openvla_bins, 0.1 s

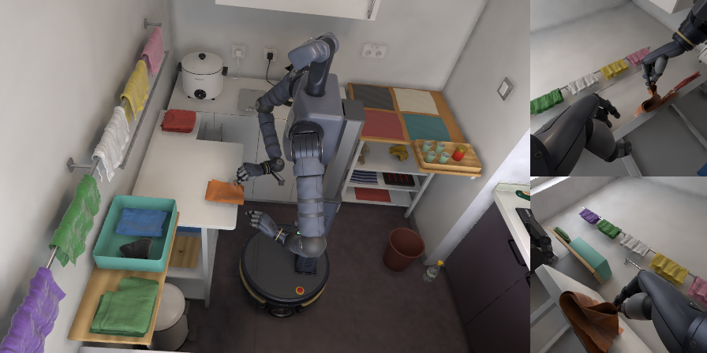R -131 30 1757, -83 55 12, -33 -30 -90, 0, tips 4 47 123, 18 45 124, 6 46 62, -10 43 56, -22 42 51. L -68 187 1701, -85 -5 53, 30 78 55, 31, tips 15 -15 124, 15 -78 125, 7 -44 74, -10 -40 66, -21 -39 60. Base. Camera 1370, 9 -68 -73

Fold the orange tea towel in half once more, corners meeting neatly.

128 129 132 122 127 128 0 128 128 128 128 128 128 128 128 128 128 128 128 128 128 128 128 128 128 128 128 128 82 128 128 128 128 128 128 128 128 128 128 128 128 128 128 128 128 128 128
